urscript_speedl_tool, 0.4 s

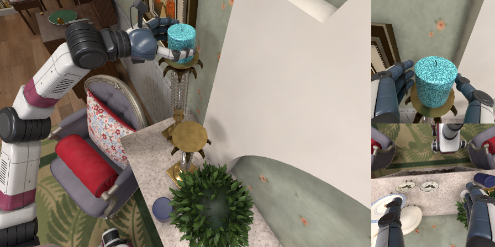R 64 502 -205, 0 100 0, -48 0 88, 126, tips 0 -75 145, 23 74 147, 0 74 147, -23 74 147. L 3 326 471, 86 21 47, 48 0 -88, 82, tips 0 51 145, 23 -48 147, 0 -48 147, -23 -48 147. Camera 847, 5 84 54, 100 -5 0

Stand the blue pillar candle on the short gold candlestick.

speedl(in_tool([0.000, 0.000, 0.000, 0.00, 0.00, 0.00]), a=5) # right
rq_move(0) # right
set_thumb([0.000, 0.000, 0.000]) # right
set_index([0.000, 0.000, 0.000]) # right
set_middle([0.000, 0.000, 0.000]) # right
set_ring([0.000, 0.000, 0.000]) # right
speedl(in_tool([-0.008, 0.000, -0.056, 0.00, 0.00, 0.00]), a=5) # left
rq_move(41) # left
set_thumb([0.000, 0.029, 0.000]) # left
set_index([0.000, -0.028, 0.000]) # left
set_middle([0.000, -0.028, 0.000]) # left
set_ring([0.000, -0.028, 0.000]) # left
